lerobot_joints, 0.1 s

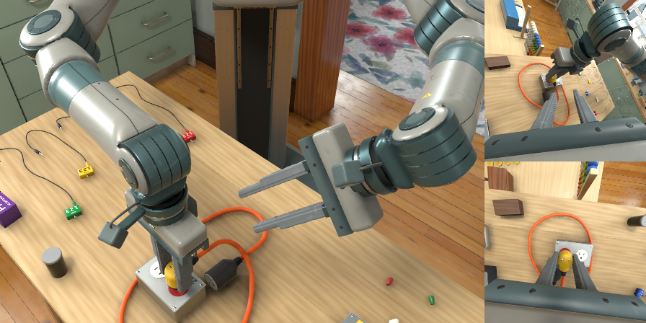R joints 77 18 -75 59 -106 94 -94, 764 -157 84, -1 -1 -100, -73 -68 1, 35. L joints 81 12 -68 44 -63 86 162, 747 -29 224, -23 -72 -65, -66 -38 65, 42. Torso joints 703. Camera 1183 -54 745, -71 1 -70, 2 100 -1
{"right_j1.pos": 77.5, "right_j2.pos": 18.1, "right_j3.pos": -74.8, "right_j4.pos": 59.1, "right_j5.pos": -106.2, "right_j6.pos": 93.8, "right_j7.pos": -93.9, "right_grip.pos": 27, "left_j1.pos": 81.3, "left_j2.pos": 11.6, "left_j3.pos": -68.3, "left_j4.pos": 43.9, "left_j5.pos": -62.5, "left_j6.pos": 85.8, "left_j7.pos": 162.2, "left_grip.pos": 33, "t1.pos": 703.2}

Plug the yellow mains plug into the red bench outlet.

{"right_j1.pos": 76.9, "right_j2.pos": 17.9, "right_j3.pos": -75.1, "right_j4.pos": 58.7, "right_j5.pos": -106.4, "right_j6.pos": 93.2, "right_j7.pos": -94.2, "right_grip.pos": 20, "left_j1.pos": 81.3, "left_j2.pos": 11.5, "left_j3.pos": -68.3, "left_j4.pos": 43.8, "left_j5.pos": -62.5, "left_j6.pos": 85.9, "left_j7.pos": 162.2, "left_grip.pos": 33, "t1.pos": 703.1}
